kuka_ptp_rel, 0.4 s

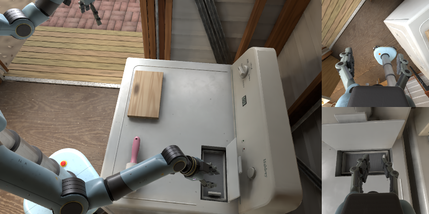R joints 19 38 67 10 -56 40, 548 -652 58, 47 -48 -74, -72 -70 0, 32. L joints 53 0 62 0 -114 0, 614 241 189, 0 0 -100, 0 -100 0, 104. Torso joints 627. Camera 244 -719 977, 33 40 -86, 77 -64 0

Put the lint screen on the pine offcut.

R: PTP_REL {A1 2.14, A2 0.08, A3 -11.16, A4 3.96, A5 7.32, A6 -5.89}
R: GRIP(21.6)
